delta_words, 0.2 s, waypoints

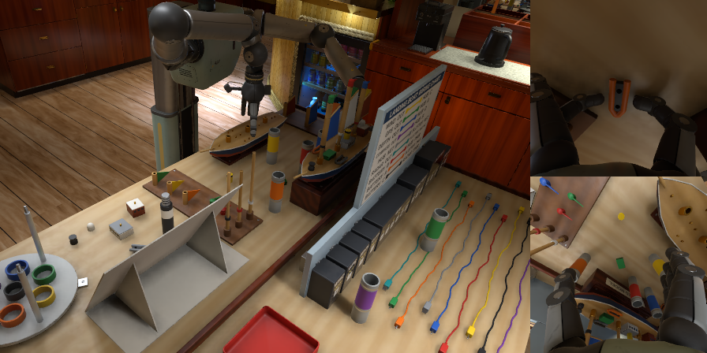R 1 642 1241, 0 100 0, -11 0 99, 126, tips 0 -75 145, 23 74 147, 0 74 147, -23 74 147. L 433 904 1539, 1 100 9, -8 9 -99, 38, tips 0 29 129, 23 -100 131, 0 -27 131, -23 -100 131. Base. Camera 1726, 4 57 82, 100 -7 0

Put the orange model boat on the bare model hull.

R right 0 L right 0 tipaway 0 close 12t500494498i500503503m500509496r500503503 B500500500
